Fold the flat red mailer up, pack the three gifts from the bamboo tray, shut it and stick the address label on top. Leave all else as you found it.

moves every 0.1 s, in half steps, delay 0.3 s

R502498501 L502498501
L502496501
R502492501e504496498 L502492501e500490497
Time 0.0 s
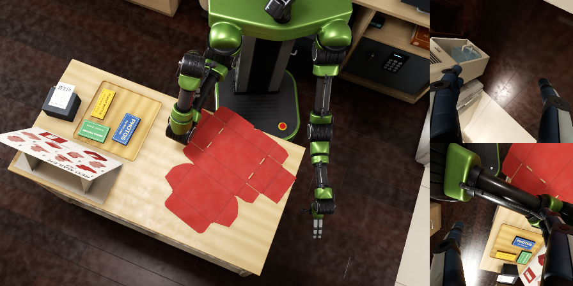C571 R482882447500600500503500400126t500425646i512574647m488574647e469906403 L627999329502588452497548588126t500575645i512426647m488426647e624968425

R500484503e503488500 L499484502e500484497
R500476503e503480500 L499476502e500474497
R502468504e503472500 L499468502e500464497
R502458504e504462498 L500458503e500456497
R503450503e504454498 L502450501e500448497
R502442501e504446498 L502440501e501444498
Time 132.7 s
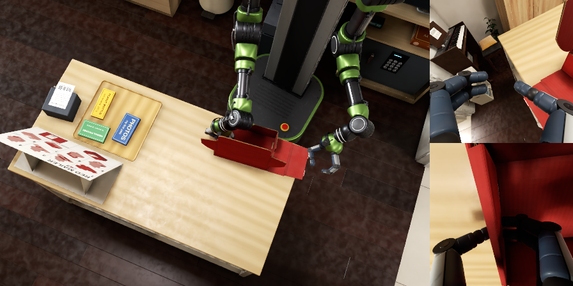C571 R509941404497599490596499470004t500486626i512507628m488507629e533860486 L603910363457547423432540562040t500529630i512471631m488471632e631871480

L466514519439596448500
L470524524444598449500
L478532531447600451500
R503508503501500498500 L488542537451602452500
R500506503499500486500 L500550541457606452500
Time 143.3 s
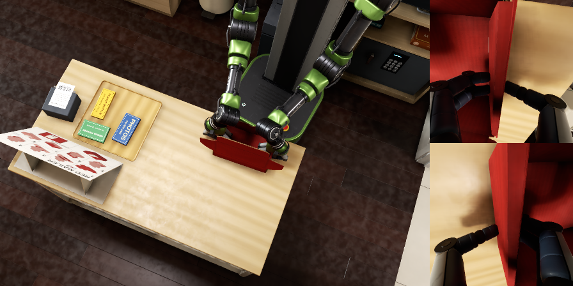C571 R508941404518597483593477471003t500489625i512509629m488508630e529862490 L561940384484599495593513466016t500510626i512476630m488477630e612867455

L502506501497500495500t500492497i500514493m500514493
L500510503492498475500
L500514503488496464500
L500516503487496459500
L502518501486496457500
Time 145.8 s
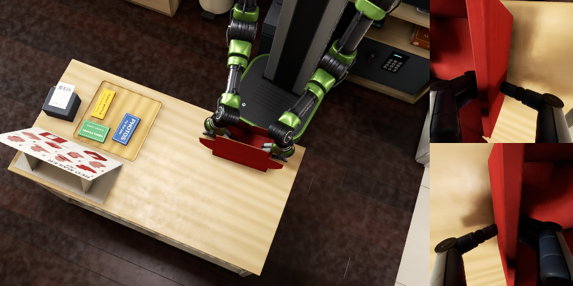C571 R508941404518597483593477472003t500488627i512509629m488508629e529862491 L561940385468595501589530466009t500506624i512479630m488480630e617869457

L499514502486496460500
L499514502488496464500
L499514502490498474500
Lt500492496i500507499m500508498
hold
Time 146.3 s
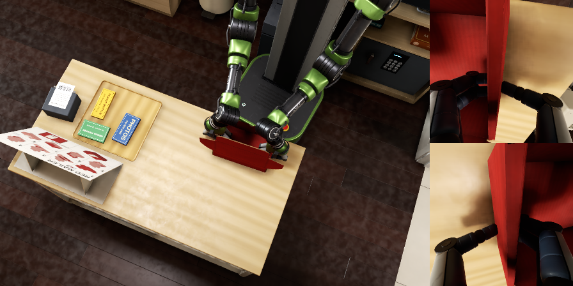C571 R508941404518597483593477472003t500488627i512509629m488508629e529862491 L562940384490599492594507466006t500506625i512482627m488483628e612867454

hold
hold
R502506501501502498500t500504499i500491494m500489492 L493506505503500505500t500494497i500505498m500506498
R503506500501504498500t500501500i500497498m500496498 L492502506506502512500t500498499i500502499m500502499
Rt500499500i500501500m500501500 L489502507t500501500i500499500m500499500
Rt500498501i500502500m500502500 L491502505504502508500t500502500i500498500m500497500
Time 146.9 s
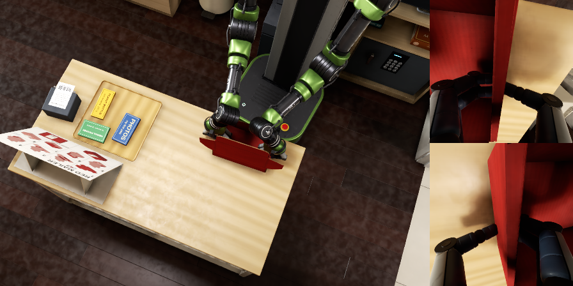C571 R508941404518597483593477472003t500488627i512508629m488508629e529862491 L562941384498599489594498467004t500505624i512484627m488484628e608866453

R504500501500502497500t500497501i500504500m500503500 L489504507502502507500t500502500i500496500m500496500
R507496501t500496500i500504500m500504500 L489504507504502511500t500503500i500495500m500495500
R507488501499500492500t500489501i500513500m500513500 L495496506512504530500t500513503i500493502m500494502
R506482502495498483500t500488502i500514501m500515500 L501484506518504551500t500516504i500496502m500497502
R499474504488496464500t500489502i500514501m500514500 L506472502524506569500t500516504i500498502m500498502
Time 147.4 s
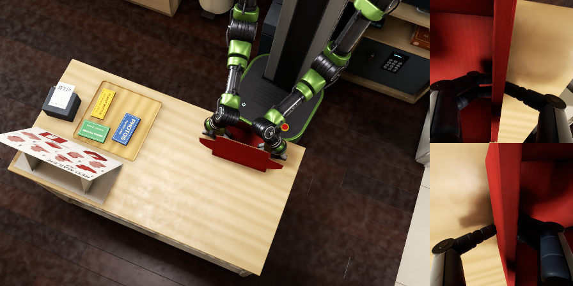C571 R508942404518597483593477470008t500485627i512510629m488510630e529861490 L561941385493599491594504466009t500509625i512483627m488483628e610866454

R495468506480494445500t500495502i500509501 L509462502526508576500t500506503i500500502
R492460506474494430500t500502501m500500501 L508456499526508578500t500500501m500500501
R491454505471492425500t500505498i500496499m500496499 L508452499526508578500m500500501
R488454506472492423500t500511495i500489497m500490498 L510454498525508577500
R488458506471492428500t500515491i500485495m500487495 L513458497523508573500
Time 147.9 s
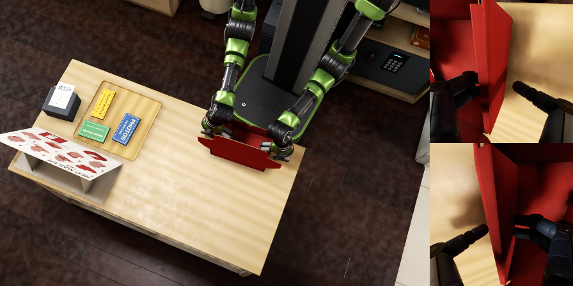C571 R509938404533592479588462472040t500471629i512528630m488527630e527862493 L560938386462592504586537466032t500527629i512477630m488477630e618869457

R485470503477494443500t500512494i500489496m500491496 L515470491519506559500
R482482500484496459500t500506499i500493499m500494499 L516482487513504541500
R486500499t500501503i500496501 L512500489507502523500
R492514501496500489500t500497505i500499502m500500502 L507514495
R497524503t500498503m500501502 L504524501
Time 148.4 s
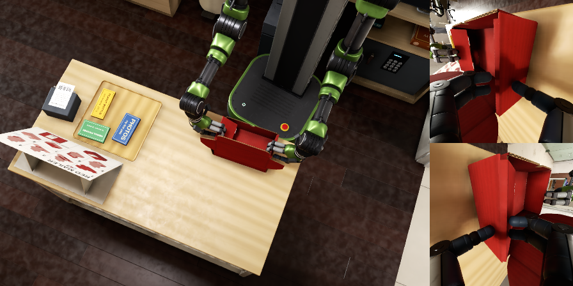C571 R508931404570564469563424485020t500482624i512520628m488518628e517861494 L561930386426565520559576471030t500524629i512477631m488477631e625870459

R500530503t500492504i500505502m500507503 L502526501
R503532503i500505502m500508503 L500524500
R506532502m500506502 L500520500
Rm500502501 L500514500
Ri500494499m500498500
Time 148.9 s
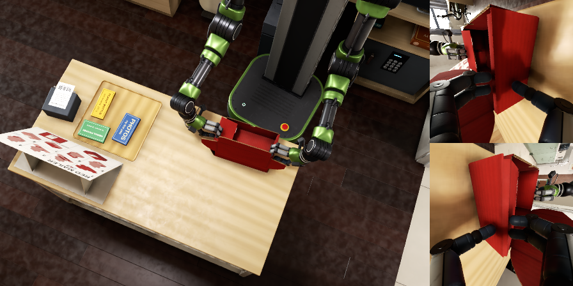C571 R506930404579552466552415491019t500483627i512521629m488518629e513859491 L562931384418552523547584474030t500524629i512477631m488477631e626869456

Rt500499500i500491499m500495500 Li500504499m500502499
Ri500489498m500493499 Li500504498
Ri500487498m500492499 Lm500503499
Ri500486498m500491499 Li500505498
Ri500484497m500490498 Lm500503498
Ri500483497m500489498 Li500505498m500504498
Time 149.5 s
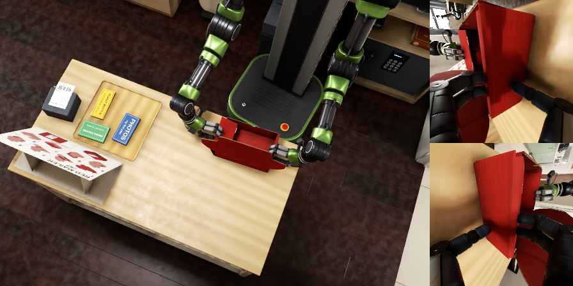C571 R505933404579551466551415491037t500476630i512531632m488529632e512858490 L562934384418553523547584474032t500524629i512475631m488475631e625869456

Ri500482496m500489498
Ri500481495m500488497 Li500505497
R505516504i500481495m500488497 Li500506497
Ri500480494m500487496 L506492499m500504498
Ri500479494m500487496 L507478501500498500500
R509508505502498504500i500478493m500487496 L512470502i500506497m500504498
R516494505i500478492m500486495 L517472498m500504498
R519488505502496504500i500478492m500486495 L519484495
R519486505i500480492 L518500494
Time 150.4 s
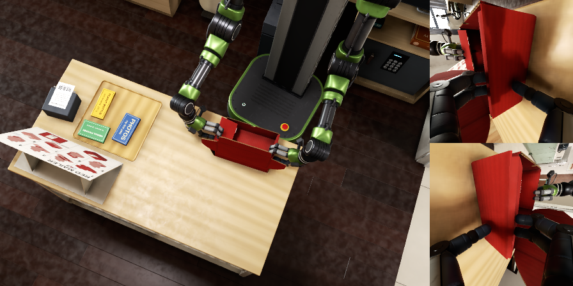C571 R506932404579551466551414491035t500476630i512529632m488527632e512858490 L562933384418553523547584474031t500524629i512477631m488477631e625869456

R513488506i500482492m500492496 L514510496
R510492503i500486492m500496497 L510514498i500505496
R510496503m500505502 L506514499
R512496502500500503500i500494496m500509503 L503512503i500503497
R513496500502500504500t500502499i500497498m500509504 L502510501
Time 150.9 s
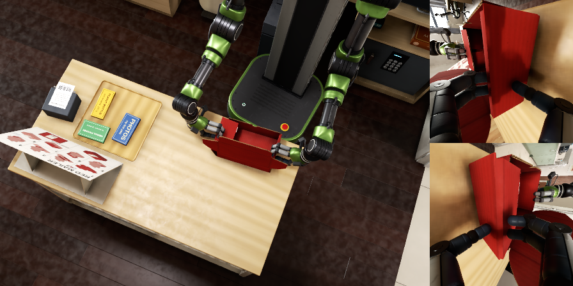C571 R508929403579552468552415491022t500476630i512516629m488514628e514860492 L564931384418553522548584474030t500525629i512478631m488478630e626870457

R514496499t500503499i500499500m500506502 Li500502498m500501500
R514496499i500501501 L500504503t500499501i500502498
R511498499t500503499i500503501 Li500502498
R508504499t500503499i500505502 Li500502499m500501500
R506510499i500506502 Li500502499m500501500
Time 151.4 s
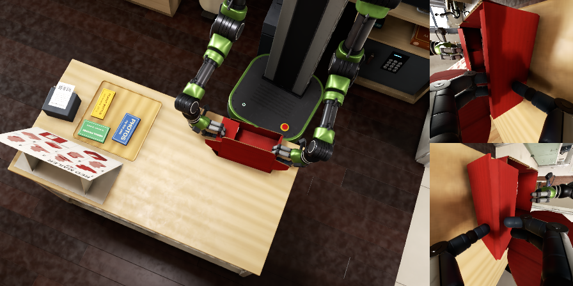C571 R510928403578553468553416490026t500474630i512512626m488522630e516860493 L564933384418553522548584474028t500524629i512479629m488479630e626869457

R504516501i500506502 Lt500500501m500501500
R502518501i500505502 Li500502500m500500499
R502518501502502510500i500504501 Lm500500499
R503514500507502523500i500503501 Li500502500
R506512499512504536500t500499500 Lt500500502m500501500
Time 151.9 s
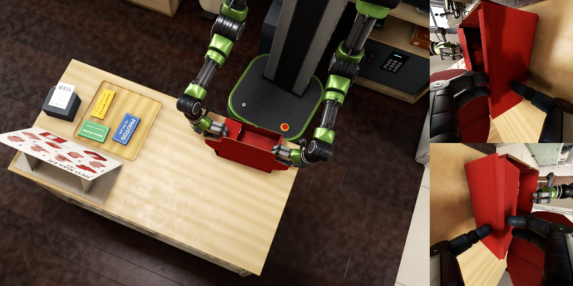C571 R511929403578554468554416490027t500477629i512519629m488523631e516860493 L564933384418553522548584474029t500524629i512478629m488478630e626869457

R508512499515504545500t500499501 Lm500501500
R507514501516506550500t500498501 Lt500501501i500501499m500501500
R507518501516506550500i500496500m500498500 Lt500501501
R506522502518506551500i500494500
R506528502518506551500i500492500m500495500
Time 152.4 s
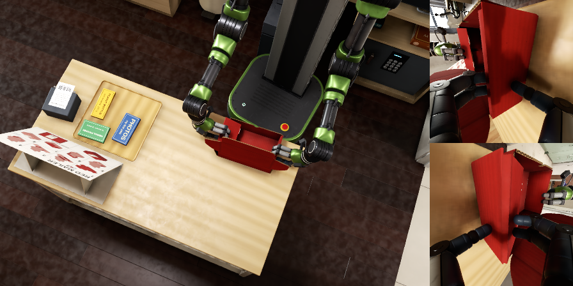C571 R512932403569566470565425486032t500477629i512527631m488525631e520861493 L565933384418553522548584474029t500523630i512477631m488477631e626869457

R505530504514504543500i500490500m500494500 Lm500500499
R505532504510504529500i500489501m500493501 L497502503502500501500
R501532506i500487501m500492501 Li500502500
R499532507i500486502m500492501 Lm500501500
Ri500485502m500491501 Lt500500499
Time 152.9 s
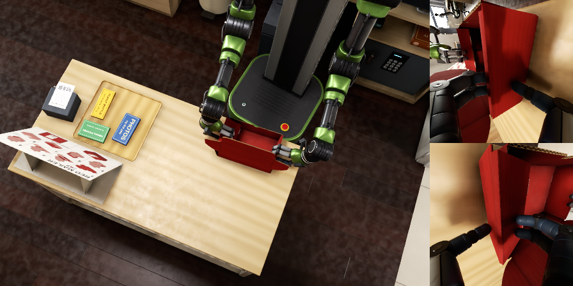C571 R512932402544586475584451477036t500476630i512530629m488527630e526862493 L565933384418553522548584474030t500524630i512477630m488477631e626869456

Ri500484502m500490501
Ri500483501m500490501
R501524511501500496500i500482501m500490501 Li500501499
R507512513497500482500i500482500m500489500
R507502516491498464500i500482500
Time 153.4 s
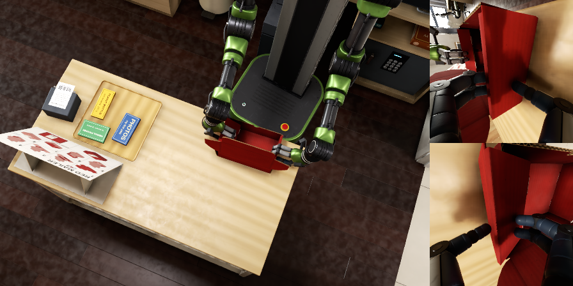C571 R512932401540589476586455476035t500476630i512529630m488526630e527862492 L565934384418553522547584475030t500524630i512477631m488477631e626869456

R505496517483496448500t500501499i500483498
R499490517478492438500t500502499i500484497m500493498
R497484516473492432500i500486495m500495498
R500482510477494443500t500504500i500488494m500498498
R506486502485496462500i500492494m500504499
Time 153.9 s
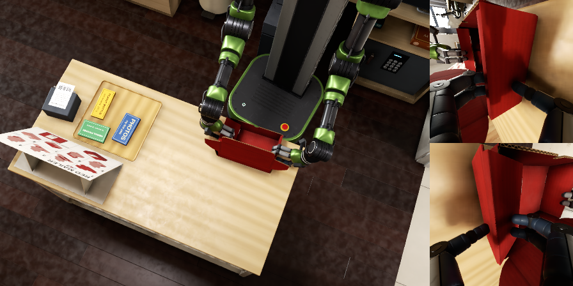C571 R513931402550583474580445477032t500474630i512524634m488521632e524863494 L564934384418553522547584475030t500524629i512477631m488477631e626870456

R507490498t500505499i500498496m500507500 Lt500499500
R511496499i500500497 Li500499500
R510502498t500506499i500501497 Lt500498500
R508508499498500499500t500506499i500501497
R504514501i500501498
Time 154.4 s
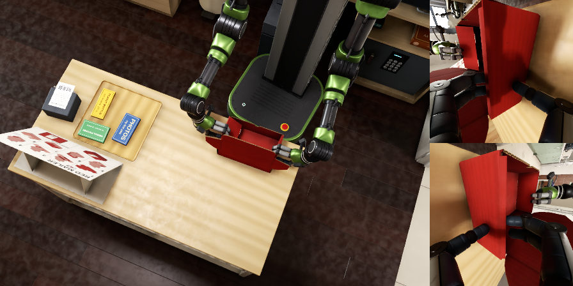C571 R514929403577555468555417489025t500473630i512514631m488518630e518862494 L564934384418553522547584475030t500525629i512478630m488477631e626870457

R504518501t500505499i500501498
R504516501t500505499 Lt500497500
R504510501i500500499 Lm500499500
Ri500499500
Rt500501500
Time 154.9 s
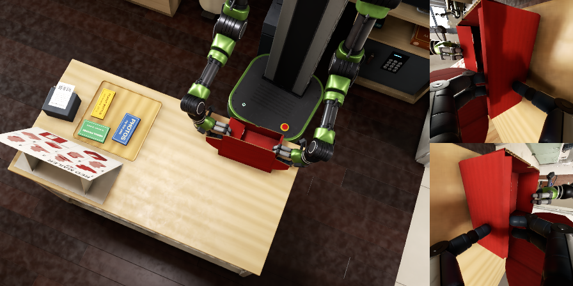C571 R515930403577554467554416489028t500476630i512520629m488523630e518861494 L565934384418553522548584475031t500525629i512477630m488477631e626869457

hold
Rt500499501i500498500 Lt500496500
Ri500498501 Lm500501500
R506504502500500503500t500498502 Li500500501
R511506506505504517500t500498502
